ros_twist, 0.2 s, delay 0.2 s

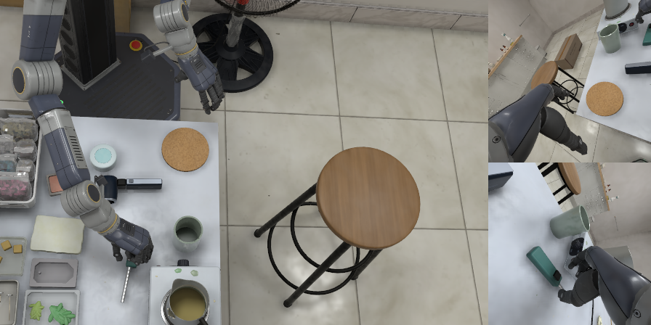R 610 -469 49, 31 -32 -90, 75 66 3, 31, tips 15 15 125, 15 78 126, 6 44 74, -10 40 66, -21 39 60. L 421 -81 146, 0 0 -100, -100 0 0, 96, tips 15 12 123, 21 -106 124, 4 -106 125, -13 -107 122, -28 -104 102. Camera 873 -707 1560, -15 38 -91, 72 68 16

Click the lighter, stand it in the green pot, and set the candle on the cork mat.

right_twist: {linear: {x: -0.001, y: -0.004, z: -0.066}, angular: {x: 0.00, y: 0.00, z: 0.00}}
right_gripper: {position: 0.031}
right_thumb: {thumb_x: 0.000, thumb_y: 0.000, thumb_z: 0.000}
right_index: {index_x: 0.000, index_y: 0.000, index_z: 0.000}
right_middle: {middle_x: 0.000, middle_y: 0.000, middle_z: 0.000}
right_ring: {ring_x: 0.000, ring_y: 0.000, ring_z: 0.000}
right_little: {little_x: 0.000, little_y: 0.000, little_z: 0.000}
left_twist: {linear: {x: 0.000, y: 0.000, z: 0.000}, angular: {x: 0.00, y: 0.00, z: 0.00}}
left_gripper: {position: 0.096}
left_thumb: {thumb_x: 0.000, thumb_y: 0.000, thumb_z: 0.000}
left_index: {index_x: 0.000, index_y: 0.000, index_z: 0.000}
left_middle: {middle_x: 0.000, middle_y: 0.000, middle_z: 0.000}
left_ring: {ring_x: 0.000, ring_y: 0.000, ring_z: 0.000}
left_little: {little_x: 0.000, little_y: 0.000, little_z: 0.000}
